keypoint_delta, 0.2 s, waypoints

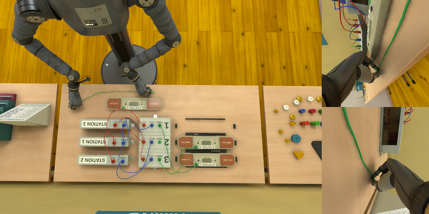R -560 1247 196, -60 70 -37, 52 0 -85, 0, tips 14 36 123, 16 56 126, 6 44 68, -10 40 60, -21 39 54. L -68 1247 298, 71 71 1, -2 0 100, 0, tips 15 -38 124, 16 -59 126, 7 -44 68, -10 -40 60, -21 -40 54. Base. Camera 1261, 0 99 15, 100 0 0

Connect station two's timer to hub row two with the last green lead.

R500500501499501501499501501t504528487i506470485m500500497r500500499l500500499 L500500501499501505499501496t504472487i506530485m500500498r500499498l500500498 B500500500
